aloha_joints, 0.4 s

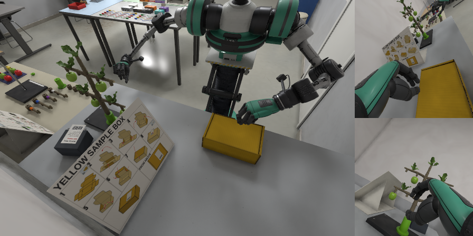R joints -48 64 34 85 17 56 59, 425 -505 949, 76 45 -46, 46 12 88, 34, tips 15 22 124, 23 71 125, 6 71 125, -10 40 66, -21 39 59. L joints 47 50 -32 100 94 -67 -39, 524 159 966, 10 -24 -97, -38 89 -26, 5, tips 15 -37 125, 24 -57 125, 7 -56 125, -10 -40 66, -22 -39 60. Torso joints 252. Base. Camera 1016 117 1497, -58 -30 -75, -40 92 -6
[0.822, 0.877, -0.561, 1.745, 1.637, -1.162, -0.681, 0.05, 0.015, -0.037, 0.125, 0.024, -0.057, 0.125, 0.007, -0.056, 0.125, -0.010, -0.040, 0.066, -0.022, -0.039, 0.060, -0.832, 1.118, 0.585, 1.490, 0.294, 0.972, 1.035, 0.35, 0.015, 0.022, 0.124, 0.023, 0.071, 0.125, 0.006, 0.071, 0.125, -0.010, 0.040, 0.066, -0.021, 0.039, 0.059, 0.252, 0.000, 0.000, 0.000]

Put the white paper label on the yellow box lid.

[0.821, 0.877, -0.561, 1.746, 1.637, -1.161, -0.682, 0.05, 0.015, -0.036, 0.125, 0.024, -0.057, 0.125, 0.007, -0.057, 0.125, -0.010, -0.040, 0.066, -0.022, -0.039, 0.060, -0.832, 1.118, 0.586, 1.490, 0.294, 0.972, 1.035, 0.35, 0.015, 0.022, 0.124, 0.023, 0.071, 0.125, 0.006, 0.071, 0.125, -0.011, 0.041, 0.066, -0.021, 0.039, 0.059, 0.252, 0.028, -0.114, 0.034]
